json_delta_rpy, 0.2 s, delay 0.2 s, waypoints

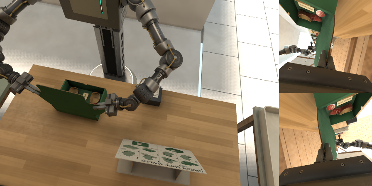R 611 -151 231, 20 92 -35, -98 21 1, 3. L 613 176 230, 19 -92 -35, 98 21 -1, 3. Base. Camera 953 451 1144, -46 -6 -88, -23 97 5

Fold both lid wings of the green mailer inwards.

{"right": {"position": {"x": -11.7, "y": 3.7, "z": 0.6}, "rotation": {"roll": 0.2, "pitch": -0.5, "yaw": -18.9}, "grip": 0.06}, "left": {"position": {"x": -11.0, "y": -3.5, "z": 0.2}, "rotation": {"roll": -0.3, "pitch": -0.3, "yaw": 18.7}, "grip": 0.06}, "base": {"forward": 0.1, "left": 0.0, "turn_left": 0.0}}
